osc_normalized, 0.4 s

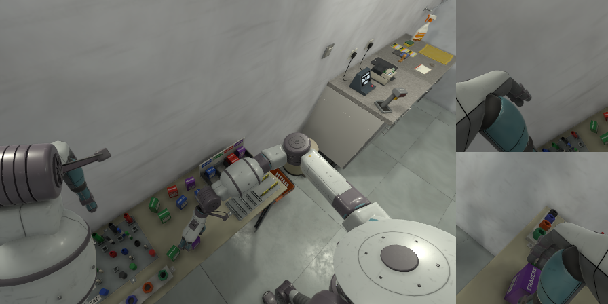R 556 207 81, 0 2 -100, -18 98 2, 62, tips 21 17 153, 34 99 155, 10 99 154. L 682 423 686, 0 0 -100, -100 0 0, 119, tips 21 14 152, 30 -130 154, 6 -130 154. Base. Camera 280 344 1197, 41 -42 -81, -63 -77 8

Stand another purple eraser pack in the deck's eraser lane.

[0.000, 0.000, 0.000, 0.000, 0.000, 0.000, 0.03, 0.001, 0.021, 0.000, 0.000, -0.023, 0.000, -0.006, -0.022, 0.000, 0.000, 0.000, 0.000, 0.000, 0.000, 0.000, -1.00, 0.000, 0.000, 0.000, 0.000, 0.000, 0.000, 0.000, 0.000, 0.000, 0.000, 0.000, 0.000]
